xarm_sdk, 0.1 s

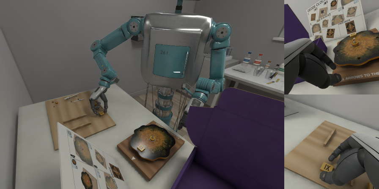R 434 -320 833, 29 35 -89, 77 -64 0, 17, tips 15 24 124, 15 70 125, 6 43 74. L 473 95 877, 21 -30 -93, -96 12 -25, 5, tips 15 -32 124, 16 -61 125, 6 -44 75. Base. Camera 953 16 1288, -85 -18 -50, -24 97 5
right.set_servo_cartesian([434.2, -319.5, 832.9, -179.9, -26.9, 50.2])
right.set_gripper_position(154)
right.move_thumb(15.3, 24.1, 124.4)
right.move_index(15.5, 70.0, 125.0)
right.move_middle(6.3, 43.1, 74.0)
left.set_servo_cartesian([473.2, 94.5, 877.4, -164.8, -15.1, -101.5])
left.set_gripper_position(46)
left.move_thumb(14.7, -32.3, 124.0)
left.move_index(15.5, -61.3, 124.9)
left.move_middle(6.2, -43.7, 74.5)
base.move(0.0, 0.0, 0.0)

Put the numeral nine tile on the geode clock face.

right.set_servo_cartesian([434.5, -319.3, 829.6, -180.0, -27.0, 50.2])
right.set_gripper_position(150)
right.move_thumb(15.2, 24.3, 124.3)
right.move_index(15.4, 69.8, 124.9)
right.move_middle(6.2, 43.1, 74.2)
left.set_gripper_position(49)
left.move_thumb(14.7, -32.0, 124.1)
left.move_index(15.3, -61.8, 124.9)
left.move_middle(6.2, -43.5, 74.5)
base.move(0.0, -0.1, 0.0)
